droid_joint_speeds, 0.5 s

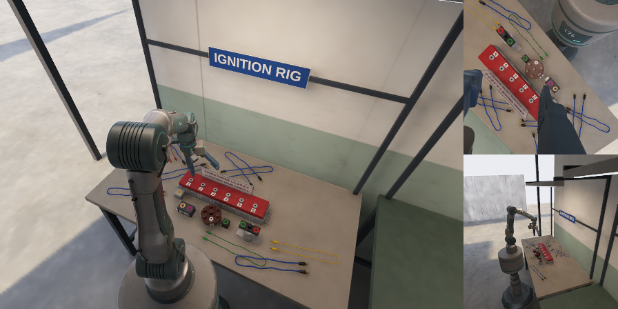R joints 1 6 120 -7 60 -8, 413 -34 355, -11 -10 -99, -19 98 -8, 90. Torso joints 266. Base. Camera -274 -226 1179, 70 4 -71, 7 -100 2

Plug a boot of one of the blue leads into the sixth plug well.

[0.27, 0.12, 0.23, -0.46, -0.18, -0.40, 0.00, 0.000, 0.000, 0.000, 0.000]
